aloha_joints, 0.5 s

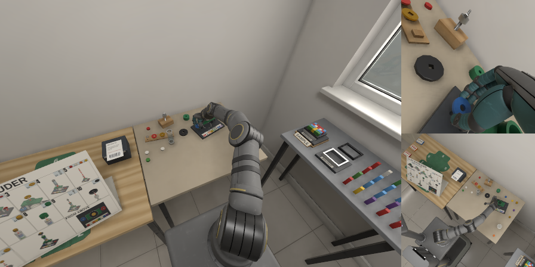R joints 40 74 41 55 -17 30 -39, 663 -140 48, 2 4 -100, 96 28 3, 25, tips 13 19 105, 18 56 106, 4 57 105. Torso joints 580. Base. Camera 12 126 751, 62 -27 -74, -40 -92 0
[0.693, 1.299, 0.712, 0.951, -0.294, 0.525, -0.680, 0.31, 0.013, 0.019, 0.105, 0.018, 0.056, 0.106, 0.004, 0.057, 0.105, 0.580, 0.000, 0.000, 0.000]

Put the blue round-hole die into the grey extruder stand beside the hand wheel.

[0.689, 1.320, 0.711, 0.939, -0.295, 0.518, -0.689, 0.13, 0.014, 0.032, 0.102, 0.018, 0.047, 0.104, 0.004, 0.053, 0.104, 0.580, 0.000, 0.000, 0.000]
